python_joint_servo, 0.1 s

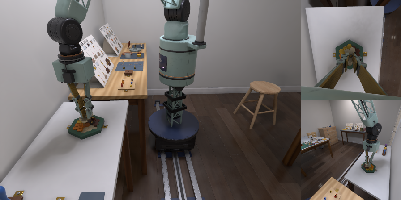R joints -32 53 93 0 34 -26, 751 443 880, 0 0 -100, -85 53 0, 15. Torso joints 202. Base. Camera 745 1137 1316, -35 -78 -51, -91 41 -1
arm.servo_j([-0.550, 0.929, 1.620, 0.003, 0.595, -0.462])
arm.gripper.move(0.015)
torso.move(0.202)
base.move(0.000, 0.000, 0.000)

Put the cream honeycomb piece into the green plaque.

arm.servo_j([-0.568, 0.938, 1.596, 0.006, 0.597, -0.107])
arm.gripper.move(0.000)
